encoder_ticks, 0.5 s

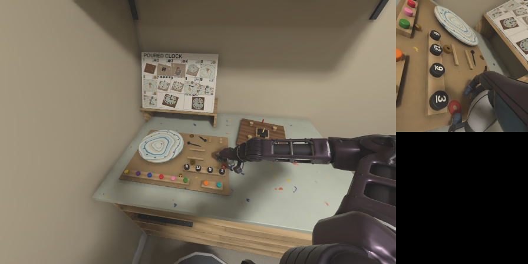R joints 96 76 -123 121 51 -35 41, 433 -248 21, 0 0 -100, 91 41 0, 21, tips 13 16 90, 13 63 91, 5 37 62, -8 34 56, -18 33 50. Torso joints 603. Base. Head -18 41. Camera 130 -28 532, 72 -23 -66, -30 -95 0
3146,2908,647,3430,2630,1652,2518,21,13,16,90,13,63,91,5,37,62,-8,34,56,-18,33,50,603,0,0,2048,1848,2516

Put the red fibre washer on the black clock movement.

3110,2895,649,3412,2591,1674,2546,21,14,18,90,14,61,91,5,37,61,-8,34,56,-18,33,50,603,0,0,2048,1850,2516
